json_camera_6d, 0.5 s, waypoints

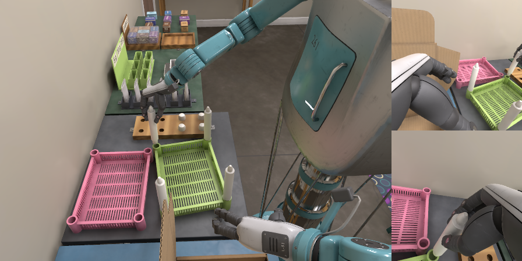R -144 -42 886, -14 89 43, -89 -31 35, 17, tips 15 29 124, 22 61 126, 4 61 125. L 103 162 526, -3 0 100, 100 -4 3, 96, tips 15 12 123, 21 -106 124, 4 -106 125. Base. Camera 742, -1 -74 -68
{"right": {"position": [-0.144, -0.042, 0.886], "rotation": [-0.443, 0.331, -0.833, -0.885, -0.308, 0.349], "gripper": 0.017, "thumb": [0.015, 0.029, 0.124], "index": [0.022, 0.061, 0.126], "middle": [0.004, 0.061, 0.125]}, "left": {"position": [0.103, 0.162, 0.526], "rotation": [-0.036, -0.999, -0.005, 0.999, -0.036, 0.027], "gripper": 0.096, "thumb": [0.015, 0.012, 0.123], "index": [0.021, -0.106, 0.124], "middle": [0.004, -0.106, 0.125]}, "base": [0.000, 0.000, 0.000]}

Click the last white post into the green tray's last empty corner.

{"right": {"position": [-0.142, -0.034, 0.884], "rotation": [-0.448, 0.338, -0.827, -0.885, -0.299, 0.357], "gripper": 0.002, "thumb": [0.017, 0.048, 0.118], "index": [0.021, 0.047, 0.121], "middle": [0.004, 0.056, 0.123]}, "left": {"position": [0.103, 0.162, 0.526], "rotation": [-0.035, -0.999, -0.005, 0.999, -0.036, 0.027], "gripper": 0.096, "thumb": [0.015, 0.012, 0.123], "index": [0.021, -0.106, 0.124], "middle": [0.004, -0.106, 0.125]}, "base": [0.000, 0.000, 0.000]}
